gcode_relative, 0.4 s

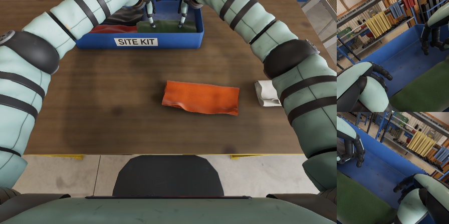R 732 -45 45, 6 28 -96, 100 0 6, 45, tips 13 0 101, 13 78 102, 6 37 63. L 729 58 45, 8 -27 -96, -100 -3 -8, 45, tips 13 0 101, 13 -79 102, 6 -37 63. Base. Head 0 55. Camera 180 0 393, 37 0 -93, 0 -100 0

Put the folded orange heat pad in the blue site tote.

T1 G91 G1 X-10.0 Y-0.8 Z44.9 A-0.6 B0.1 C0.0 S45.1
T2 G91 G1 X-9.2 Y0.9 Z43.6 A0.4 B0.0 C0.0 S45.3
